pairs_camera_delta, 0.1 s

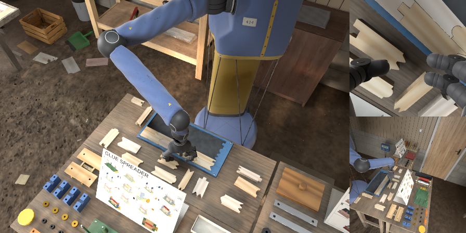R 24 217 1399, 0 58 82, 99 -11 7, 51, tips 0 -38 161, 15 36 162, -15 36 162. Base. Camera 1326, -1 -58 -81

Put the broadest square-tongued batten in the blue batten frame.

position x=+42 y=+45 z=-28 rotation rx=-0.3 ry=+8.0 rz=+10.9 grip=-1 thumb thumb_x=+0 thumb_y=+0 thumb_z=+0 index index_x=+0 index_y=+0 index_z=+0 middle middle_x=+0 middle_y=+0 middle_z=+0 | base forward=+0 left=+0 turn_left=+0.0
